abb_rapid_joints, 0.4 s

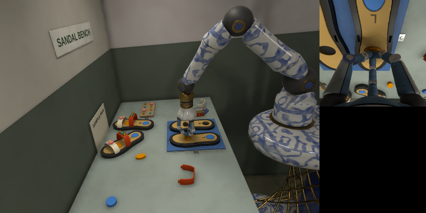R joints -5 41 -22 111 28 33 -97, 482 -95 57, 0 0 -100, 49 87 0, 2, tips 0 -10 145, 8 4 145, -7 4 145. Torso joints 571. Base. Camera 532 767 638, 8 -89 -44, -100 -4 -9
MoveAbsJ [-5.2,41.1,-22.3,111.3,27.7,32.7,-96.6], vmax, fine, tool0;
g_MoveTo 2.0;
Set_thumb [0.0,-9.8,145.3];
Set_index [7.9,4.3,144.9];
Set_middle [-7.2,3.9,145.1];
Set_torso [571.4];
Set_base [0.0,0.0,0.0];

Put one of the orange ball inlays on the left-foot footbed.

MoveAbsJ [-3.7,43.9,-20.3,110.8,28.7,30.2,-97.5], vmax, fine, tool0;
g_MoveTo 0.0;
Set_thumb [0.0,-7.1,144.9];
Set_index [5.3,2.4,144.1];
Set_middle [-3.8,2.3,144.3];
Set_base [0.0,-0.1,0.0];
